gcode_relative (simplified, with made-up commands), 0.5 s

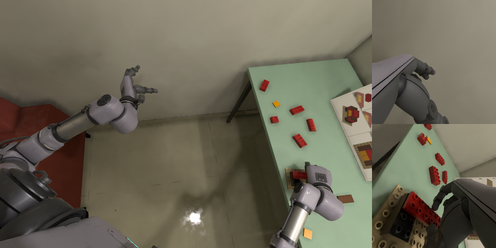R 564 -386 34, 23 -32 -92, 92 37 10, 15, tips 15 25 108, 23 65 110, 5 44 68, -12 41 60, -27 39 54. L 463 400 247, 83 -5 -56, -23 -94 -25, 96, tips 15 12 123, 26 -106 124, 5 -106 125, -16 -106 122, -40 -102 103. Base. Camera 206 31 832, 30 20 -93, 56 -83 0

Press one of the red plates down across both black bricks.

T1 G91 G1 X-6.3 Y-4.7 Z12.5 A0.0 B0.0 C0.0 S19.8
T1 M100 (thumb) -0.1 -4.9 0.1
T1 M100 (index) 0.1 6.5 0.6
T1 M100 (middle) 0.0 0.0 0.9
T1 M100 (ring) 0.1 0.0 1.0
T1 M100 (little) 0.1 0.0 1.0
